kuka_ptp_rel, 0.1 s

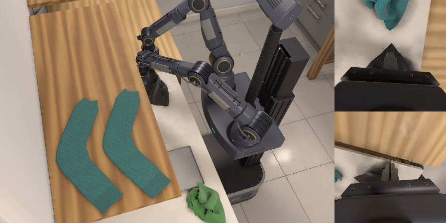R joints 11 18 -15 107 -18 49 56, 393 -388 58, 0 0 -100, -94 -35 0, 3. L joints -53 78 -9 45 -13 65 48, 489 -266 42, 20 -3 -98, -12 -99 0, 0. Torso joints 462. Base. Camera 724 852 1466, -20 -54 -82, -95 30 3

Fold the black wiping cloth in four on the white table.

R: PTP_REL {A1 -0.55, A2 -0.12, A3 0.07, A4 0.44, A5 -0.22, A6 -0.10, A7 0.78}
R: GRIP(0.0)
L: PTP_REL {A1 0.08, A2 -0.64, A3 -0.06, A4 1.22, A5 -0.05, A6 -0.62, A7 -0.05}
L: GRIP(3.3)
SET_base({forward 0.0, left -4.7, turn_left 0.00})
